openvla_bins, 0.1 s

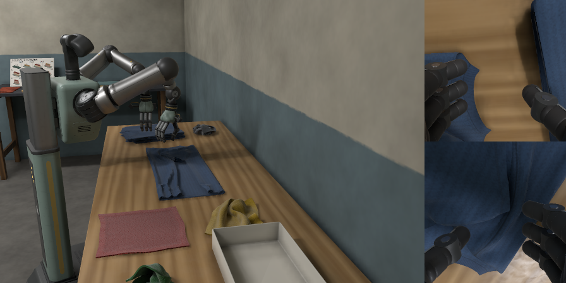R -231 -18 2029, -15 97 22, -71 5 -71, 52, tips 0 -35 145, 23 35 147, 0 35 147, -23 35 147. L -361 -83 2195, 0 96 28, -5 -28 96, 55, tips 0 37 145, 23 -36 147, 0 -36 147, -23 -36 146. Base. Camera 674, 0 -96 -29

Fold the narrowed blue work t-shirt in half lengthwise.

137 126 133 131 116 122 113 128 128 128 128 128 128 128 128 128 128 128 128 131 132 123 128 125 127 111 128 128 128 128 128 128 128 128 128 128 128 128 128 128 128
